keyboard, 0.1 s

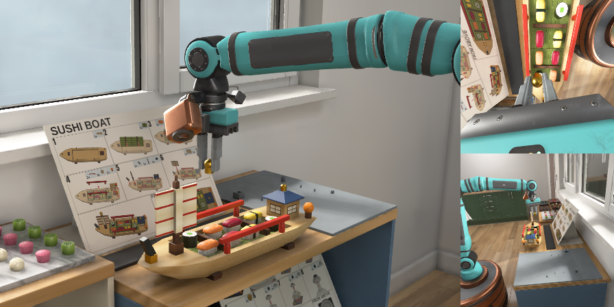R -36 392 1403, 0 100 1, 86 0 -51, 20. Camera 596, 1 25 97, 100 -2 0

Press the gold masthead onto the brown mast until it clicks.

> a11 r8 s19 x20
